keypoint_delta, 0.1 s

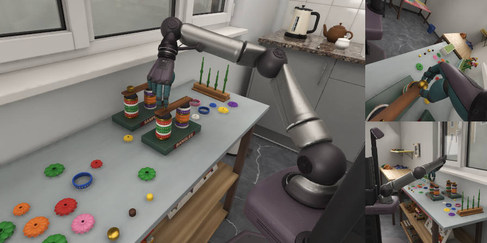R -31 360 701, 0 100 0, -20 0 -98, 21, tips 15 29 124, 24 66 126, 6 65 125, -10 43 56, -22 42 51. Base. Camera 536, 4 53 85, 100 -8 0

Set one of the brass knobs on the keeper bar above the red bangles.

R499508499497500486503500515t501509498i499495499m500497499r500500500l500500500
